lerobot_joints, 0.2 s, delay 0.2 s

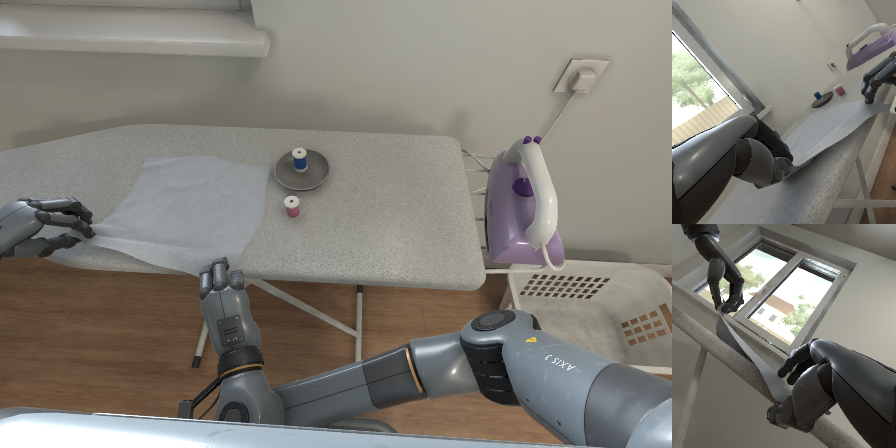R joints 36 4 -105 81 -60 -87 112, 359 215 875, 77 28 -57, 53 19 82, 41, tips 17 18 124, 26 76 125, 6 76 125, -13 40 67. L joints -38 46 35 118 111 -52 -60, 400 448 941, 42 -25 -87, -74 46 -49, 1, tips 15 -48 121, 25 -58 124, 6 -72 123, -14 -61 121. Torso joints 689. Camera 121 4 1432, 56 3 -83, 6 -100 0
{"right_j1.pos": 36.4, "right_j2.pos": 3.6, "right_j3.pos": -105.3, "right_j4.pos": 81.5, "right_j5.pos": -59.8, "right_j6.pos": -87.2, "right_j7.pos": 112.0, "right_grip.pos": 43, "right_thumb_x.pos": 16.8, "right_thumb_y.pos": 18.1, "right_thumb_z.pos": 123.9, "right_index_x.pos": 26.2, "right_index_y.pos": 75.9, "right_index_z.pos": 124.9, "right_middle_x.pos": 5.6, "right_middle_y.pos": 75.7, "right_middle_z.pos": 124.9, "right_ring_x.pos": -13.1, "right_ring_y.pos": 40.0, "right_ring_z.pos": 66.5, "left_j1.pos": -38.4, "left_j2.pos": 46.0, "left_j3.pos": 34.7, "left_j4.pos": 117.6, "left_j5.pos": 111.0, "left_j6.pos": -52.0, "left_j7.pos": -59.7, "left_grip.pos": 1, "left_thumb_x.pos": 15.2, "left_thumb_y.pos": -48.1, "left_thumb_z.pos": 121.2, "left_index_x.pos": 24.5, "left_index_y.pos": -58.5, "left_index_z.pos": 124.3, "left_middle_x.pos": 5.6, "left_middle_y.pos": -72.0, "left_middle_z.pos": 123.3, "left_ring_x.pos": -13.8, "left_ring_y.pos": -60.8, "left_ring_z.pos": 120.8, "t1.pos": 688.9}

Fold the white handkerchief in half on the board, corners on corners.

{"right_j1.pos": 36.2, "right_j2.pos": 3.0, "right_j3.pos": -105.4, "right_j4.pos": 79.0, "right_j5.pos": -59.9, "right_j6.pos": -86.3, "right_j7.pos": 113.5, "right_grip.pos": 54, "right_thumb_x.pos": 16.8, "right_thumb_y.pos": 12.1, "right_thumb_z.pos": 123.9, "right_index_x.pos": 27.0, "right_index_y.pos": 80.0, "right_index_z.pos": 124.9, "right_middle_x.pos": 5.6, "right_middle_y.pos": 79.9, "right_middle_z.pos": 124.8, "right_ring_x.pos": -13.3, "right_ring_y.pos": 40.2, "right_ring_z.pos": 65.8, "left_j1.pos": -38.4, "left_j2.pos": 46.0, "left_j3.pos": 34.7, "left_j4.pos": 117.6, "left_j5.pos": 111.0, "left_j6.pos": -52.0, "left_j7.pos": -59.7, "left_grip.pos": 0, "left_thumb_x.pos": 18.3, "left_thumb_y.pos": -58.0, "left_thumb_z.pos": 117.0, "left_index_x.pos": 23.6, "left_index_y.pos": -49.6, "left_index_z.pos": 121.3, "left_middle_x.pos": 5.6, "left_middle_y.pos": -72.4, "left_middle_z.pos": 123.3, "left_ring_x.pos": -13.9, "left_ring_y.pos": -60.7, "left_ring_z.pos": 120.8, "t1.pos": 688.9}
